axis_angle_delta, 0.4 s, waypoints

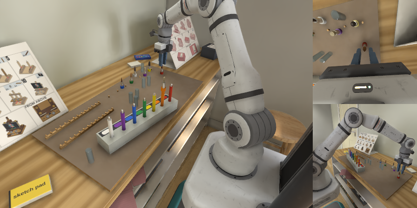R 553 -366 79, 0 0 -100, -12 -99 0, 24. Base. Camera 111 499 502, 38 -71 -59, -86 -50 5

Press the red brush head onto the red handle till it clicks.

position: 0.0 0.0 -3.5; gripper: 0.9
base: 0.0 0.0 0.0
